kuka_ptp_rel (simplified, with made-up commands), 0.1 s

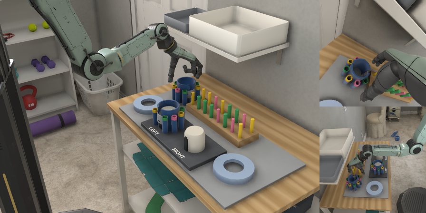R joints -34 15 87 -16 -68 26, 594 309 155, -1 -1 -100, 99 16 -1, 107, tips 20 -7 149, 30 119 150, 8 119 150, -13 48 80. Torso joints 775. Base. Camera 259 -1115 857, 13 85 -51, 98 -17 -4

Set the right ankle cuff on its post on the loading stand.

PTP_REL {A1 0.41, A2 1.56, A3 -2.70, A4 2.80, A5 1.64, A6 -4.65}
